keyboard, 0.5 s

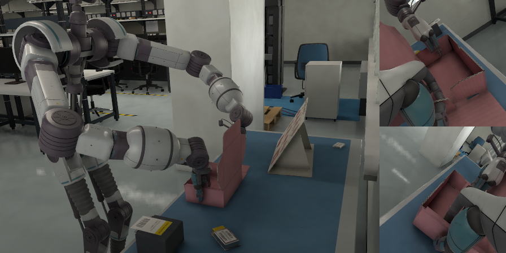R 11 678 1239, 1 100 -3, 31 3 95, 5, tips 23 37 153, 25 67 152, 9 56 74. L 143 674 1432, 0 100 1, 39 -1 92, 0, tips 24 -46 131, 28 -65 134, 9 -56 79. Base. Camera 714, -2 30 95, 100 6 0

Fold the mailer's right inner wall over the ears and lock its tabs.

R> r3 k1 e1 x5 thumb 1 1 0 index 0 -1 -1
